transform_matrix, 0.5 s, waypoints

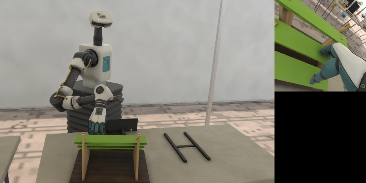R 412 -515 152, 1 -1 -100, 41 -91 1, 89, tips 15 -4 125, 21 99 126, 4 100 125, -13 100 122, -27 98 106. Base. Camera 1139 -1499 746, -45 85 -28, 87 49 5
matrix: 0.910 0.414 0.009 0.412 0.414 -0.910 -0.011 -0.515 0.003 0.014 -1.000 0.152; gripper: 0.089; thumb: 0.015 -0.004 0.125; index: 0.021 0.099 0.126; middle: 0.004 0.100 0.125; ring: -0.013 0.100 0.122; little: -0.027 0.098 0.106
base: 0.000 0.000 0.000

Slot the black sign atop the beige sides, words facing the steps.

matrix: 0.856 0.511 0.076 0.419 0.512 -0.859 0.006 -0.487 0.068 0.034 -0.997 0.184; gripper: 0.088; thumb: 0.015 -0.006 0.125; middle: 0.004 0.099 0.126; little: -0.028 0.100 0.105
